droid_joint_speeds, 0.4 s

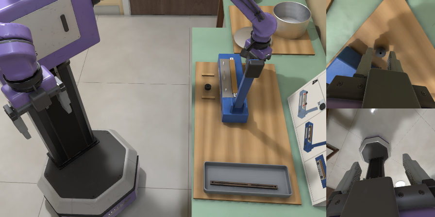R joints 170 25 32 117 -5 -82 65, 395 -153 371, 0 0 -100, 0 -100 0, 94. L joints 114 38 -22 67 21 -50 44, 449 617 44, -1 0 -100, 98 -18 -1, 36. Torso joints 758. Base. Camera 916 -250 957, -48 41 -78, 67 74 -3

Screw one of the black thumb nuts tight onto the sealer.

[0.00, 0.00, 0.00, 0.00, 0.00, 0.00, 0.00, 0.00, -0.07, 0.02, 0.05, -0.06, 0.01, 0.00, -0.02, 1.00, 0.000, 0.000, 0.000, 0.000]
